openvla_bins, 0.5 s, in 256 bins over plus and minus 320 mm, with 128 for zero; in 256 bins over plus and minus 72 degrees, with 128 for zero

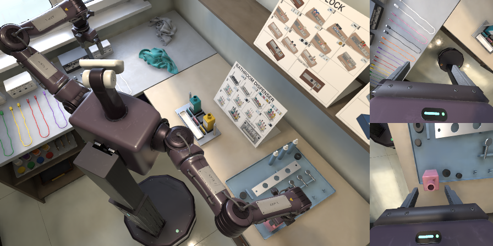R 412 421 1169, 6 51 86, 87 -45 21, 68. L -465 -374 1332, 6 52 85, 89 35 -28, 110. Base. Camera 2190, -6 -51 -86

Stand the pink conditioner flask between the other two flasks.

128 135 140 128 128 128 158 128 128 128 128 128 128 255 128 128 128
